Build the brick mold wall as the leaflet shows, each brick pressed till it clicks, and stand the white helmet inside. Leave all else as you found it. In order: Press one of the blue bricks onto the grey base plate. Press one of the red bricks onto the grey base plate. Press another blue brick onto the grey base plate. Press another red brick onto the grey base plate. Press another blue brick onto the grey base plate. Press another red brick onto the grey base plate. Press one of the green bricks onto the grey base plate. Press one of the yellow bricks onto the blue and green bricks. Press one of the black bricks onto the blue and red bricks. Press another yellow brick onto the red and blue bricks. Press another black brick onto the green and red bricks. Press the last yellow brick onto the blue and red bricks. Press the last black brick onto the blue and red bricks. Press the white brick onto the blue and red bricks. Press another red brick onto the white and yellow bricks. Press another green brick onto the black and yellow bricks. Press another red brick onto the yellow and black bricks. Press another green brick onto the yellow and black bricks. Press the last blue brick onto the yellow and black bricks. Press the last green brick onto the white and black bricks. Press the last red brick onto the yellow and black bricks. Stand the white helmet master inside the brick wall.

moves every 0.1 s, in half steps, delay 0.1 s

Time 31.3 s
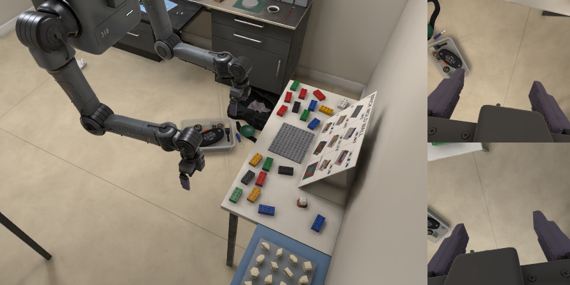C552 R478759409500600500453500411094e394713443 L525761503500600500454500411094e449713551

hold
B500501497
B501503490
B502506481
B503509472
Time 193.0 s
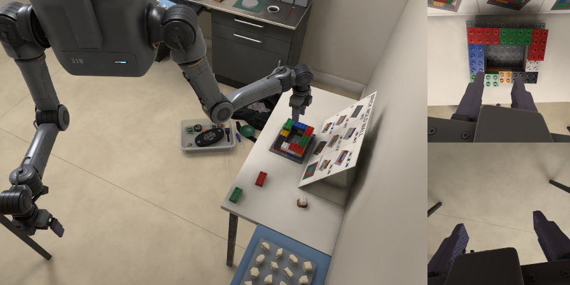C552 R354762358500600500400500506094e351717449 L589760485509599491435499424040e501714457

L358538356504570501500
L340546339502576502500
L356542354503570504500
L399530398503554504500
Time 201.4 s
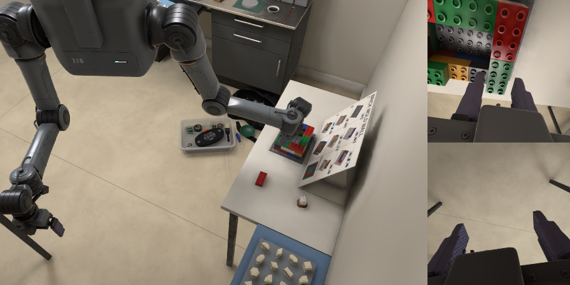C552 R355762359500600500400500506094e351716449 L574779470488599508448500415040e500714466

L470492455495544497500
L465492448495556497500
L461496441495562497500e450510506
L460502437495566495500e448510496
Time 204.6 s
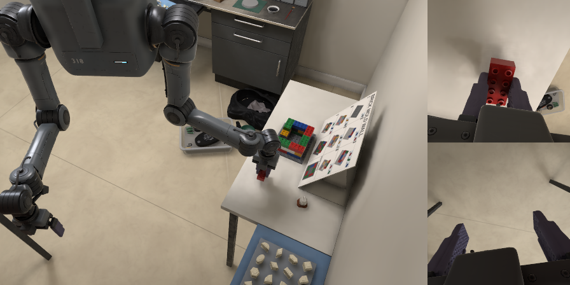C552 R355762359500600500400500506094e351717449 L550786435500600500409500542030e466718459

L547458580500506500500
L552454593500506500500
L553458597500504500500
L557472601500504500500
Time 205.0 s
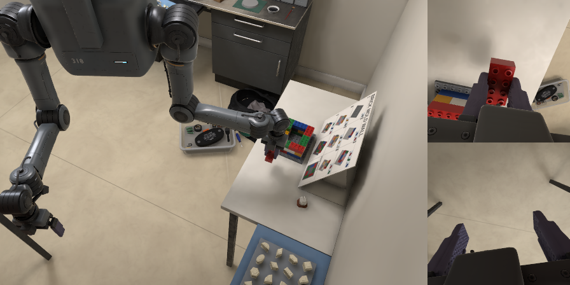C552 R355762359500600500400500506094e351717449 L561776454500600500411500546030e472718462

L558490602500506500500
L555502599502506500500
L549508590502504500500
L539510572502504500500
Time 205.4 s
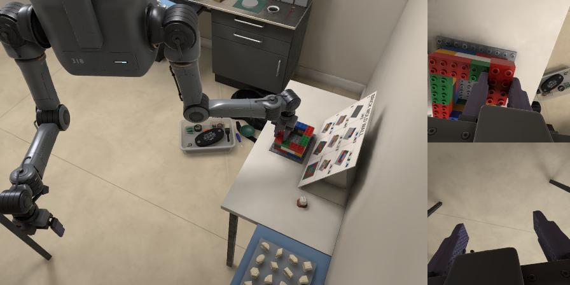C552 R355762359500600500400500506094e351717449 L571776473500600500413500549030e481718461

L529508551
L514504528500502500500
L504502509
hold
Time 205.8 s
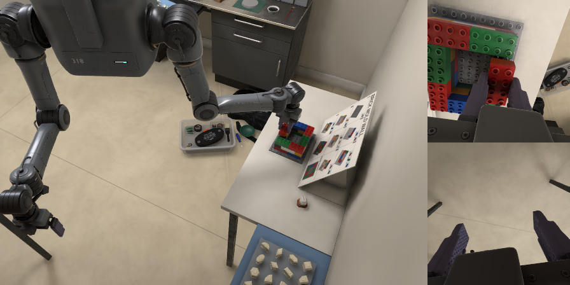C552 R355762359500600500400500506094e351717449 L577777483500600500414500551030e489717462

hold
L500506500
L502512500
L502516498
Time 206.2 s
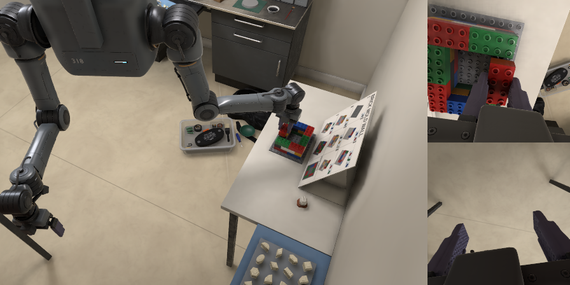C552 R355762359500600500400500506094e351717449 L577779483500600500414500551030e490717462

L500514500
L500508500
hold
L500504500502500498500
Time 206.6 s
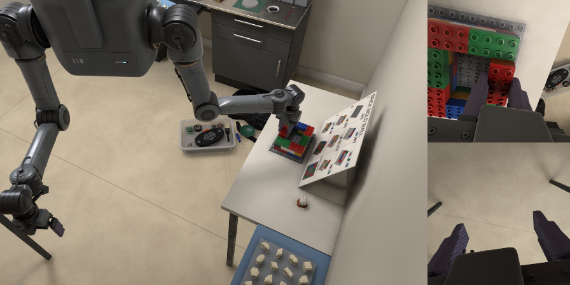C552 R355762359500600500400500506094e351717449 L577780483499600499414500551030e490717461

hold
hold
L498504502
L499504504
hold
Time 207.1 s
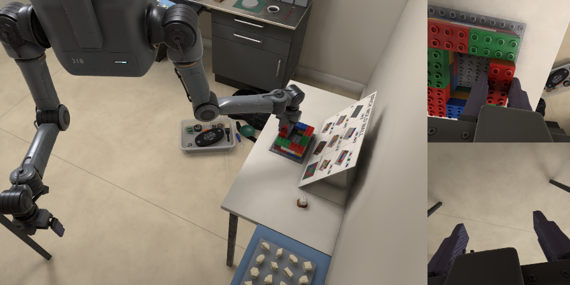C552 R355762359500600500400500506094e351717449 L577780483500600500414500551030e490717461

hold
hold
hold
L500508500
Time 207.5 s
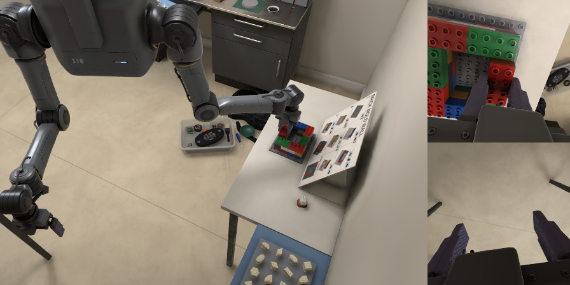C552 R355762359500600500400500506094e351717449 L577780483501600500414500551030e490717461

L500518498
L500518498
L500514500
L500508500
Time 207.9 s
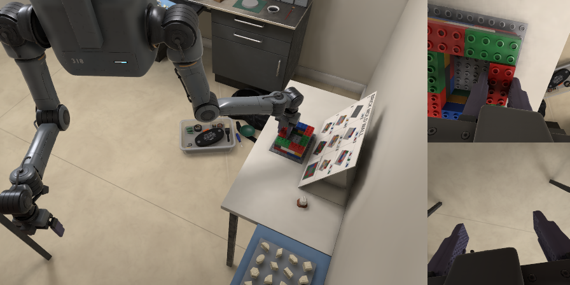C552 R355762359500600500400500506094e351717449 L577784483500600500414500551030e490717461

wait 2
L496514499
L493524497
L493524497
L493520497
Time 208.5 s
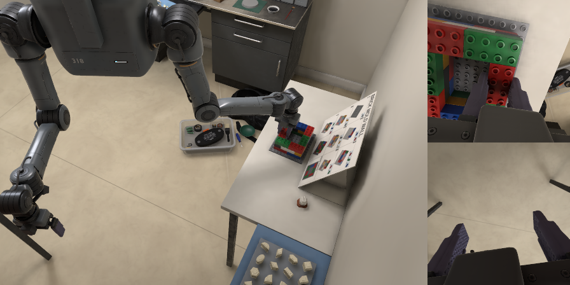C552 R355762359500600500400500506094e351717449 L577785483501600500414500551030e490717460

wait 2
L496510499
L500502498500500500510
L500500498
hold
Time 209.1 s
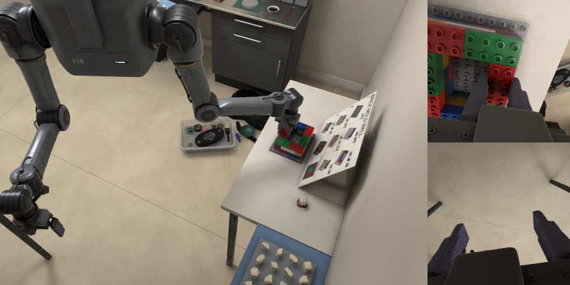C552 R355762359500600500400500506094e351717449 L577785483500600500414500551030e490717461

hold
hold
hold
L500496502
L500480500
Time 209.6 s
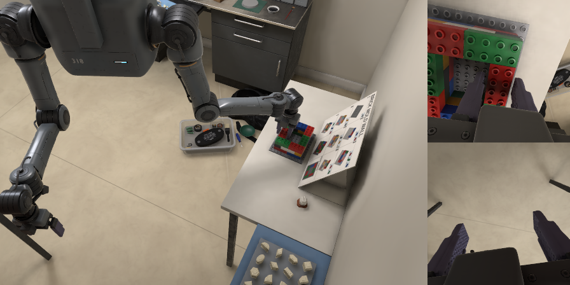C552 R355762359500600500400500506094e351717449 L577785483500600500414500551040e490717461

L501466496500500500505
L501472477500498502500
L502486453500494502500
L503492424500490500500
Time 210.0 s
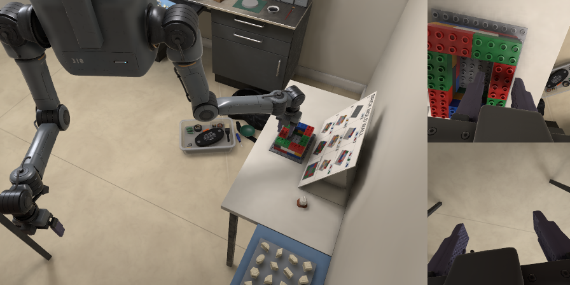C552 R355762359500600500400500506094e351717449 L577779479500600500413500550040e489717462

L503492403500488500500
L501492394498488500500
L500492390498488500500
L497496386500488500500
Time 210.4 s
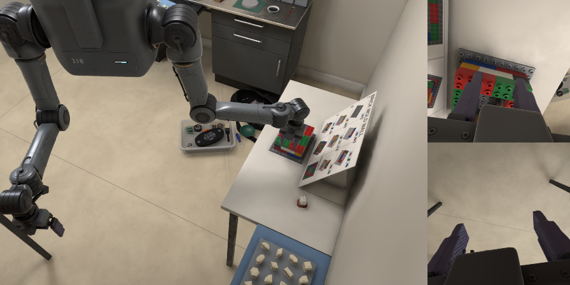C552 R355762359500600500400500506094e351717449 L577777458500600500409500542045e488717459

L497500384500488500500
L499504386500488500500
L503504385498488500500
L507508386498486500500
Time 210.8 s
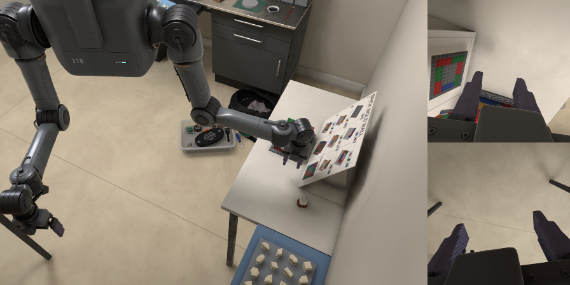C552 R355762359500600500400500506094e351717449 L577778433500600501406500533045e491717455

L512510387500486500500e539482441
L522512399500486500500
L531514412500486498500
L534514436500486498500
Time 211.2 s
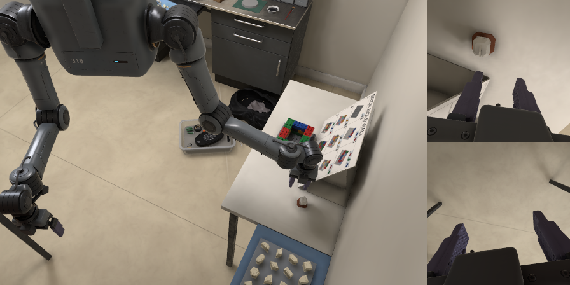C552 R355762359500600500400500506094e351716449 L581780409500600500403500522045e499713443

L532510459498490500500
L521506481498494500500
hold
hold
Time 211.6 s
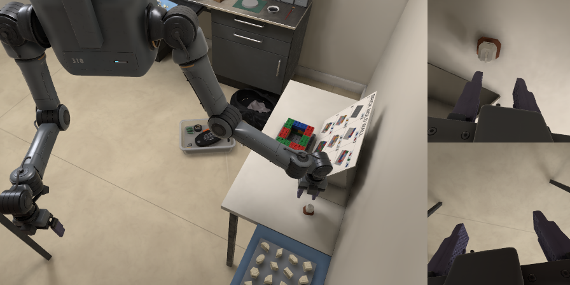C552 R355762359500600500400500506094e351716449 L586782401500600500401500516045e507707434

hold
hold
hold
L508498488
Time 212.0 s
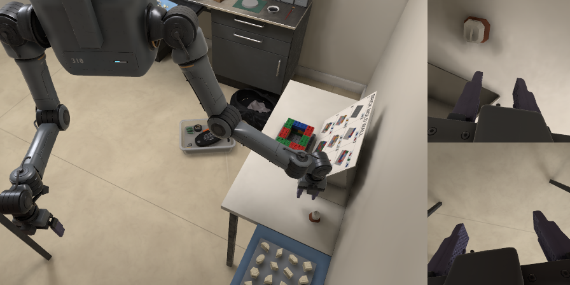C552 R355762359500600500400500506094e351716449 L586782401500600500401500516045e507708434

L519496472
L530494455500498500500
L532498446
L527502454500498500500
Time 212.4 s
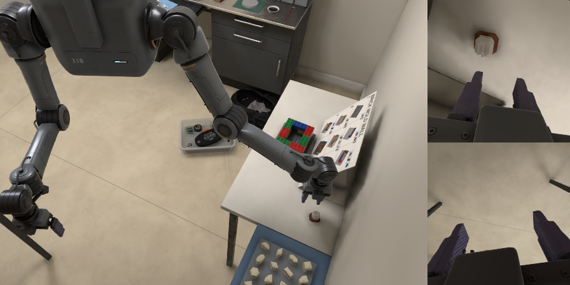C552 R355762359500600500400500506094e351716449 L591782394500600500401500515045e512704429

L520504467
L509502486
L503500495
hold
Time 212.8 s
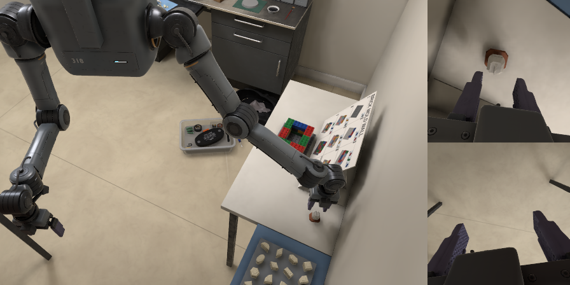C552 R355762359500600500400500506094e351716449 L594782389500600500401500514045e519696424

hold
L500500500498486500500
L500500498498472500500
L501500496496458499500
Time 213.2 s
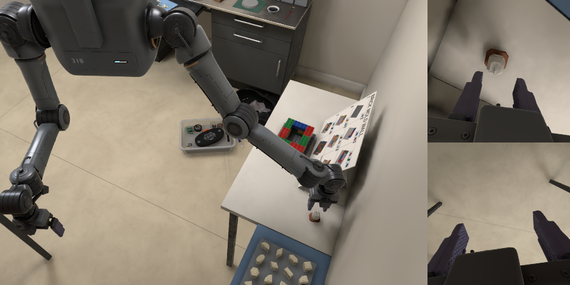C552 R355762359500600500400500506094e351716449 L594782388500600499400500504045e519696423

L501498496496448499500
L499498496496444499500e500488480
L501500496496442499500
L501500496496438499500
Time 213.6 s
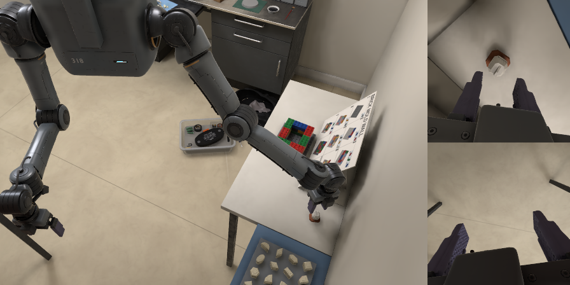C552 R355762359500600500400500506094e351716449 L594782387502600495407500463045e519693419

L502500498495438497500
L501500496495440495500
L504500497495440495500
L504498497497440496500
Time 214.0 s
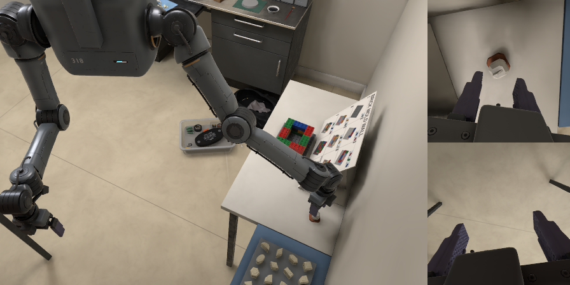C552 R355762359500600500400500506094e351716449 L595782387507600494430500428045e517693416

L504498497497440496500
L502500498497444495500
L500500500499448494500
L502500500499458496500
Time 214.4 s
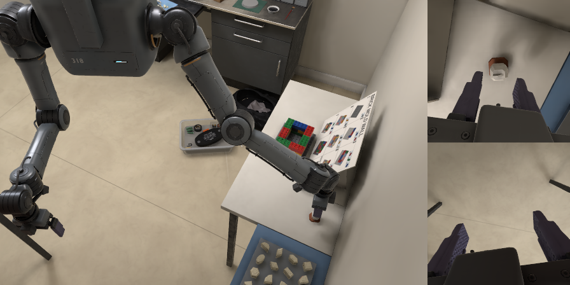C552 R355762359500600500400500506094e351716449 L595782386513599495468500405045e516691413

L504500499500470498500
hold
L500500500500496500500
L498500500
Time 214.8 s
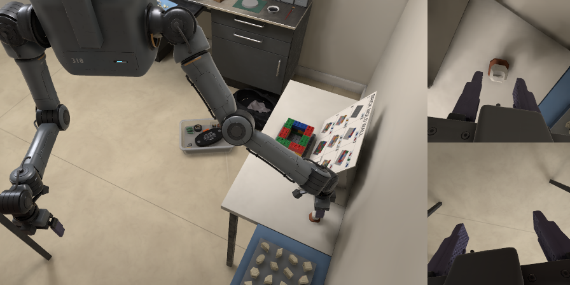C552 R355762359500600500400500506094e351716449 L596782386515599498486500401045e516689411

hold
hold
L502534500502504500500
L502564498502506500500
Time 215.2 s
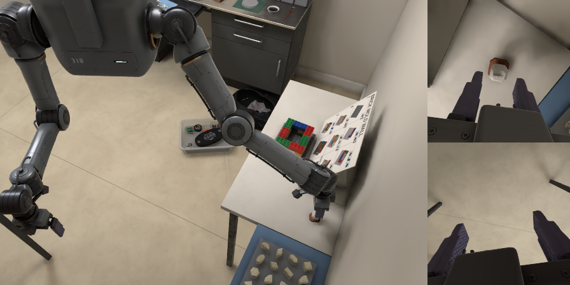C552 R355762359500600500400500506094e351716449 L596785386515599498486500401045e518689412

L500560498
L500540498498500498460
L500520500498500498460
L498508500500500500460
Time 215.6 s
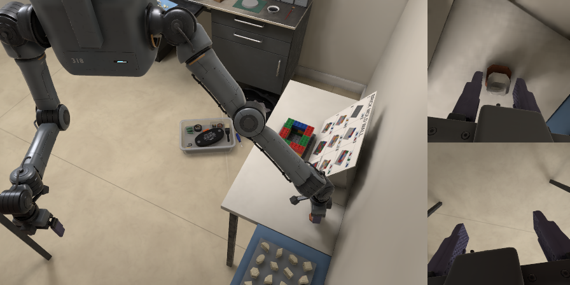C552 R355762359500600500400500506094e351716449 L596794386515599498484500401045e525686416

hold
L502498500500500500463
hold
L500494498
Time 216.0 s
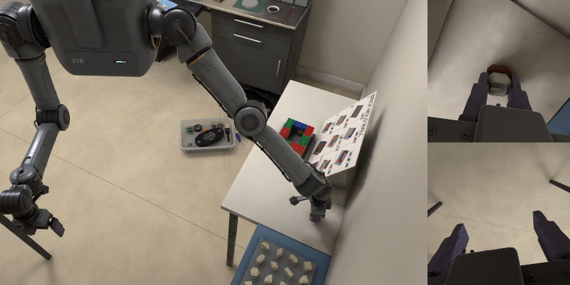C552 R355762359500600500400500506094e351716449 L596794386515599498484500401030e526686417

L502470498
L498448500
L479456515500504500500
L457474531500506502500
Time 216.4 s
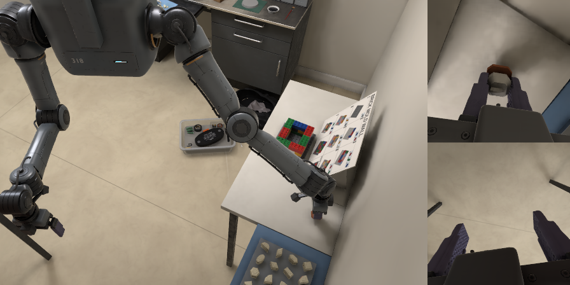C552 R355762359500600500400500506094e351716449 L595787386515599497484500401030e520688413

L442480557502508502500
L442474577502512500500
L450474596500514500500e424552530
L464474612500512500500e450546543
